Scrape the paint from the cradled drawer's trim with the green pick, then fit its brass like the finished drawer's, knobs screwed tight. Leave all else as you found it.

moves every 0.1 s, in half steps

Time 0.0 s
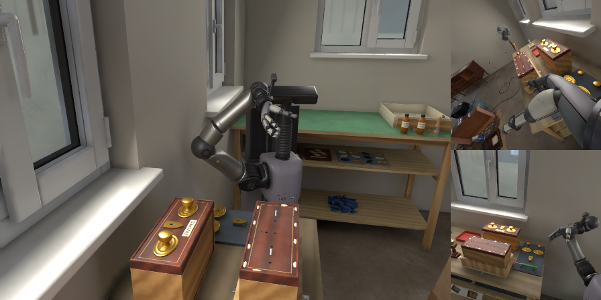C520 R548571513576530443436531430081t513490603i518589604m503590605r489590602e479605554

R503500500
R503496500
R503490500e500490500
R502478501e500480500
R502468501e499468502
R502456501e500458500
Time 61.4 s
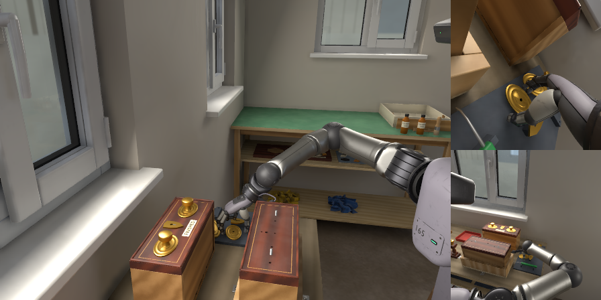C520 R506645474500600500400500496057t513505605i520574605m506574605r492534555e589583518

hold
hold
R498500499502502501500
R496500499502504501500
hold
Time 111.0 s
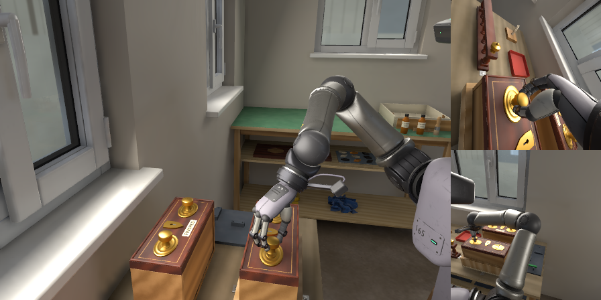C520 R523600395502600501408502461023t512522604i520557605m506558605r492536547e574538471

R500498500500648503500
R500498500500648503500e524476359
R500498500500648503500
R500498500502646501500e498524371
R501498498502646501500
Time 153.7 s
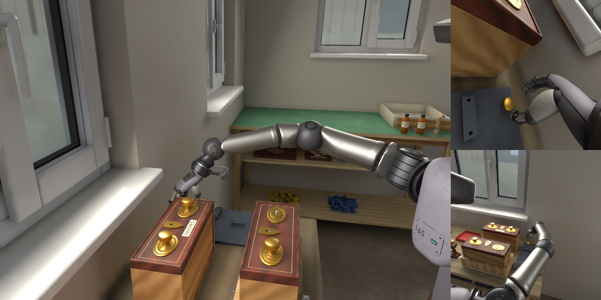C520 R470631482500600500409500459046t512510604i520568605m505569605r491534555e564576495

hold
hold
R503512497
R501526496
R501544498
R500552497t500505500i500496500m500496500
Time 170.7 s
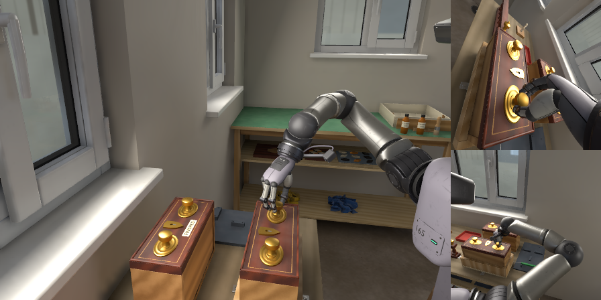C520 R531601433502600501417502444023t512522604i520557605m505558605r491536547e590556510

R501498498499646502500t504518494i498489497m500491497
R500498500500648503500t504520494e479410410
R498498499502650504500i498488497m500490497
R498498499502650504500t503521493
R501498498502650504500t503520493m500491497e466434363
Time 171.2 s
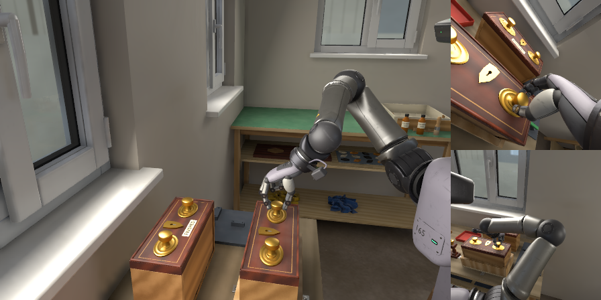C520 R531601433501600499409501541023t513522604i520557605m505557605r491536547e586538492

R501498498500650503500t502519494i499489497m500493498
R501498498502650501500t502517495i499491497m500494498
R501498498502648501500t502515496
R501498498503648500500t502514496i498493498m500495498
R501498498502626501500t501509498i499495499m500497499e485496399
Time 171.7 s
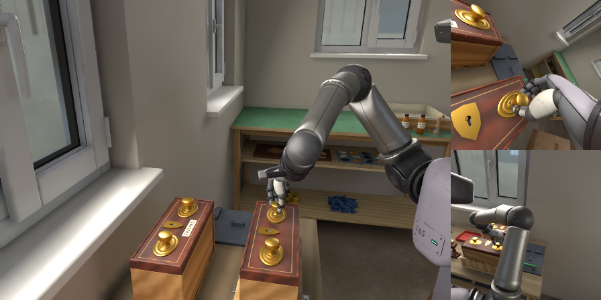C520 R531601433501600499490501599024t513521604i520557605m506557605r491536547e579532467

R501498498502546501500t500503500i500499500m500499500
R501498498500458503500t500499500i501501500m500501500
R503498500499394502500t501498500i500502500m500502500
R503498500500364500500t501497500i500503500m500503500e545486587
R501498498500354500500t500496500i500505500m500504500
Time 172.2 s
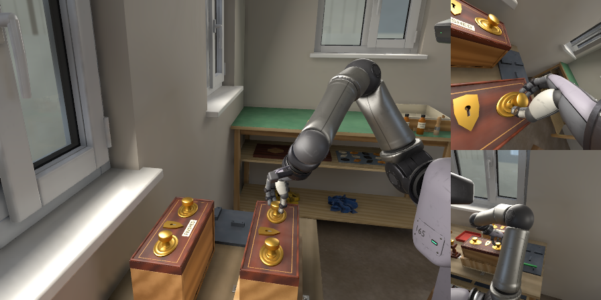C520 R531601434500600499454501589030t513518605i520560605m506560605r491536547e584529466

R503498497500352500500t500496500i500504500r500499504e531524635
R504498495500352500500t499497500r500498505e514562659
R503498497502352501500t499499500m500501500r500498506e502598670
R501498498500352503500r500499505
R500498500500354503500
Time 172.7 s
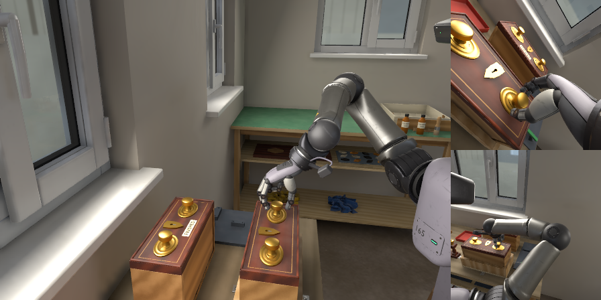C520 R531601433502600500400502505036t512515605i520563605m506563605r491534554e588541496

R501498498500358503500e514610605
R501498498500360503500r500500501
R498498499499362502500
R497498500497360503500
R497498500497358503500
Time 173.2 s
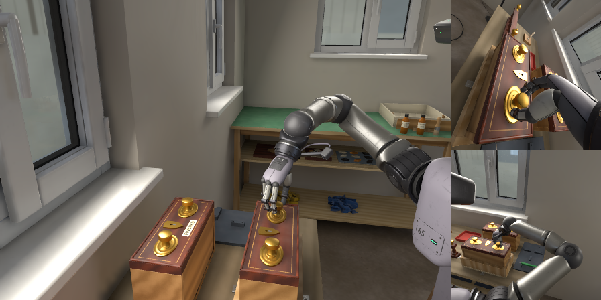C520 R531601433502600501440502420036t512515605i520563605m506563605r491534555e588559511

R498498499497354503500
R500498497497352503500
R501498496497350500500
R501498496497350500500
R501498496497350500500t500503500i500497500m500498500e415504414
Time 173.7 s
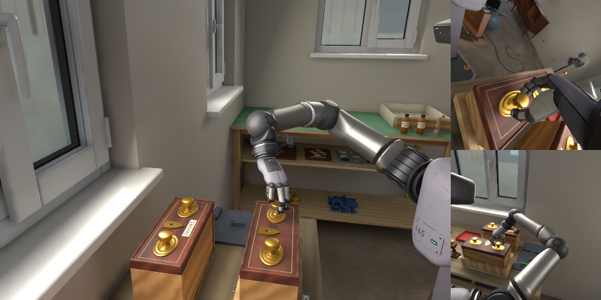C520 R531601434500600502536502407036t512515605i520563605m506563605r491534555e576562503

R501498496496350499500t500506500i500495500m500495500
R501500496498352499500
R503498497498388499500t500505500i500495500m500495500
R503498497498432499500t501507498i499497499m500497499
Rt502521493i498490497m499492497r500500498
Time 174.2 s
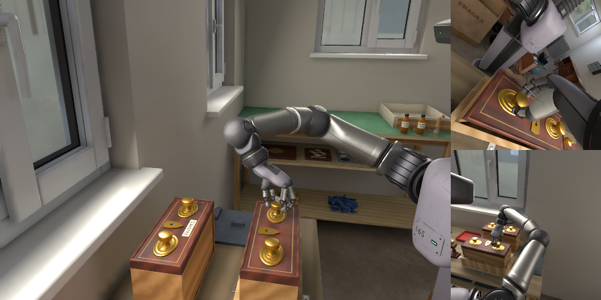C520 R530601433500600500592500461025t513520604i520558605m505558605r491534555e563563487

Rt504534485i498483494m499486494
Rm499486494r500500497
Rt503532486i498481494m500484494
R506496499502518501500t503529488i497483495m500486495r500500498
R506498499502560501500t502526490i497486496m500488496r500500498
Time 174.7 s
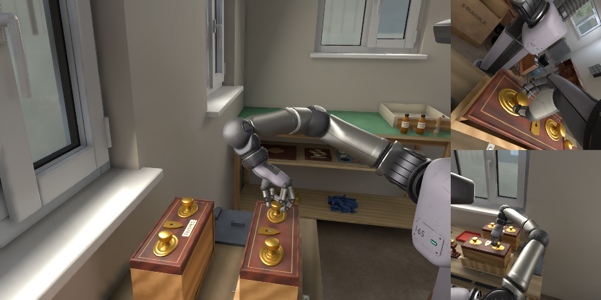C520 R530601433500600500591500459022t512522604i521557605m505556605r491534552e563563487

R503498500502602501500t502521493i498489497m500491497r500500498
R503498500500632500500t502516496i499492498m500494498r500500498e563504591
R503498500498644499500t502511498i499494499m501496499r500501498
R503498500498648499500t502508498i499496499m501497499r500501498
R501498498497650500500t502506499i499497499m500498499r500501498
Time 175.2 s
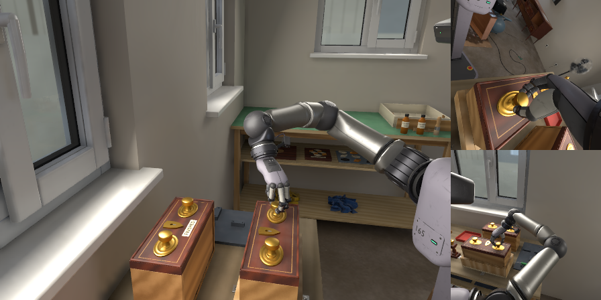C520 R530601434500600502523502403024t511522604i520558605m505558605r491535549e575562502

R503498497497650500500t502504499r500501499e581498565
R503498497497648500500t503507499i499494499m500496499
R503498497496644502500t503512497i499492498m500493498
R501498496497642503500t504520494i498488497m500490497e546454504
R503498497497642503500t503521493i498488497m500490496
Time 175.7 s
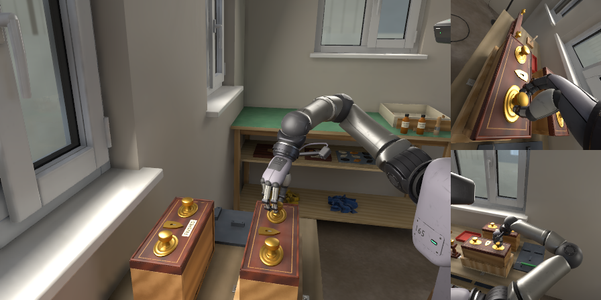C520 R531601434501600501430502429023t512522604i520558605m505557605r491535548e589559511

R503498497499642502500t503520494r500501499e506432461
R501498496499646502500t504519494i498490497m500491497
R500498497500648503500t504517494e480410408
R500496497502650504500t504516495m500492497
R500496497502650504500i499491498m500492498e469416368
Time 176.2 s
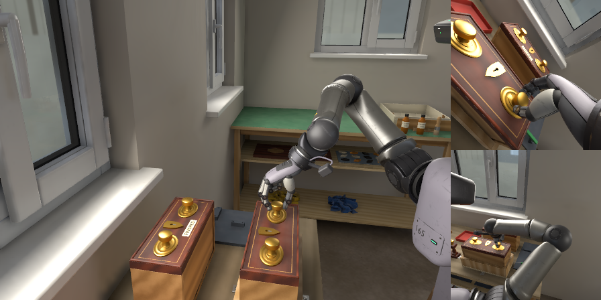C520 R531601433502600499402502522023t512522604i520557605m505557605r491536547e588542498

R500496497502650504500
R500498497503650503500t504518495i498490498e462454364
R501498498503648503500
R500498497504648501500t504517495i498491497m499493497
R501498498503648500500t503515496i499493498m499495498
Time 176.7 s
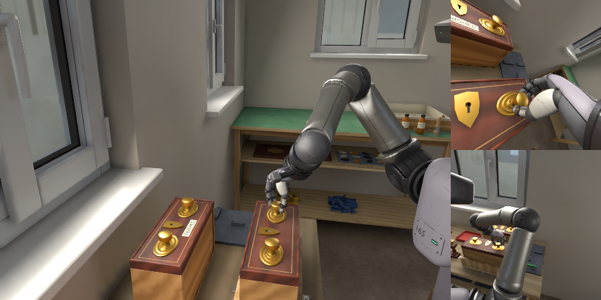C520 R531601433500600499469501595023t512521604i520557605m505556605r491536547e581532471

R501498498503628500500t502510498i499495499m500497499e484494394
R501498498502548501500t500503500i500499500m501499500
R501496498502460501500t500499500i500501500m501501500
R501498498500396500500t500498500i500502500m500502500e542478550
R501498498500366500500t500497500i500503500m500503500
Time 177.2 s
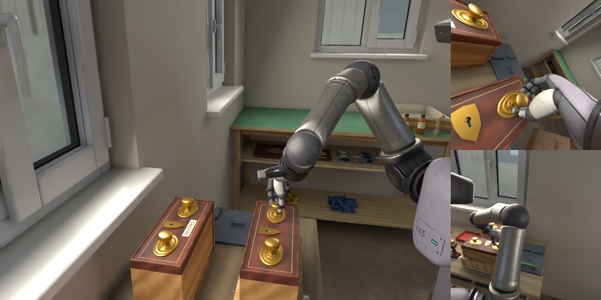C520 R531601433500600499473501596028t512519605i520559605m505559605r491536547e582529463

R501498498500356500500t500496500i500505500m500505500e543500611
R503498497500352500500r500499504e534524635
R503498497500350500500r500498505e515562661
R503500497500350503500r500498506e505598670
R501498498500352503500r500499505
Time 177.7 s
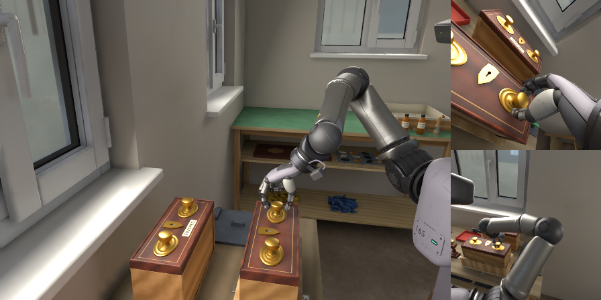C520 R531601433502600499403502525036t512515605i520563605m505563605r491534552e588536490

R500498500500354503500e513618635
R501498498500358503500
R500498500500360503500
R498498499499362502500
R497498500499362502500
